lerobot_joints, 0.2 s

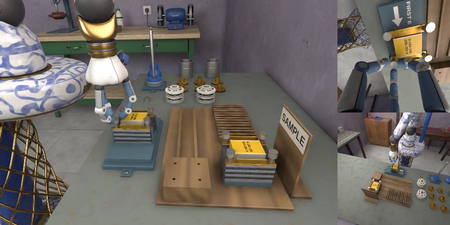R joints -18 32 -45 135 49 31 -25, 358 -116 100, 0 2 -100, 75 -66 -1, 22, tips 0 -20 146, 16 9 145, -16 9 145. Torso joints 576. Base. Camera 541 -579 355, -9 88 -47, 100 8 -3
{"j1.pos": -17.9, "j2.pos": 32.3, "j3.pos": -44.8, "j4.pos": 134.7, "j5.pos": 48.7, "j6.pos": 31.1, "j7.pos": -25.5, "grip.pos": 15, "thumb_x.pos": 0.0, "thumb_y.pos": -19.7, "thumb_z.pos": 145.5, "index_x.pos": 16.1, "index_y.pos": 9.2, "index_z.pos": 145.4, "middle_x.pos": -15.8, "middle_y.pos": 9.2, "middle_z.pos": 145.2, "t1.pos": 575.9, "forward.pos": 0.0, "left.pos": 0.0, "turn_left.pos": 0.0}

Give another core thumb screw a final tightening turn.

{"j1.pos": -16.6, "j2.pos": 33.0, "j3.pos": -43.2, "j4.pos": 134.7, "j5.pos": 50.2, "j6.pos": 30.2, "j7.pos": -26.7, "grip.pos": 4, "thumb_x.pos": 0.0, "thumb_y.pos": -17.7, "thumb_z.pos": 146.5, "index_x.pos": 15.1, "index_y.pos": 9.2, "index_z.pos": 146.4, "middle_x.pos": -14.8, "middle_y.pos": 8.2, "middle_z.pos": 146.2, "t1.pos": 576.0, "forward.pos": 0.1, "left.pos": 0.0, "turn_left.pos": 0.0}
